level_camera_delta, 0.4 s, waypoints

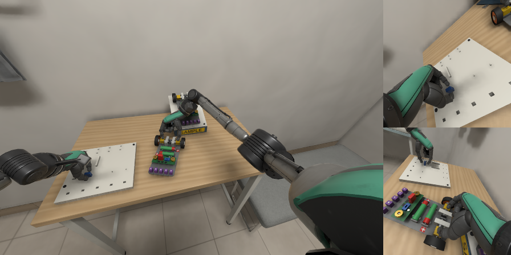R -84 444 470, -4 94 -33, -99 0 12, 37, tips 16 11 124, 15 83 125, 6 43 75, -10 40 66, -21 39 59. L -369 460 284, 0 100 1, 23 1 -97, 11, tips 15 -28 124, 15 -65 125, 7 -44 74, -10 -40 66, -22 -39 60. Base. Head -24 34. Camera 1346, 2 63 78, 100 -4 0

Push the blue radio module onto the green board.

R501509500500500501499t496501500i500500500m500500500r500501500l500500500 L500501501500500500491t500493500i500505500m500500500r500500500l500500500 B500500500 E501500
